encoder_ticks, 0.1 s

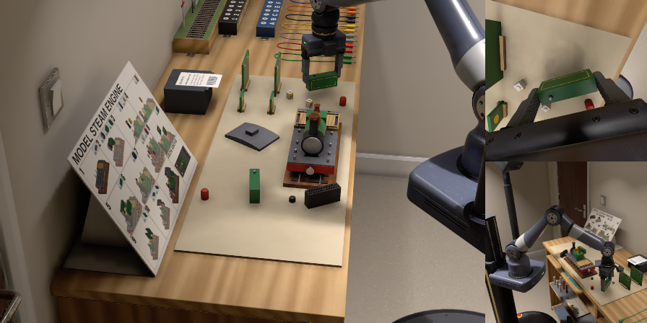R joints -6 54 61 0 64 17, 626 63 914, 0 0 -100, -19 -98 0, 85. Torso joints 517. Base. Camera -940 1310 1904, 71 -45 -54, -54 -84 0
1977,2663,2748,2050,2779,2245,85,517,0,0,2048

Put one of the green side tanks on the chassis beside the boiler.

1944,2598,2793,2050,2799,2210,76,517,0,0,2048
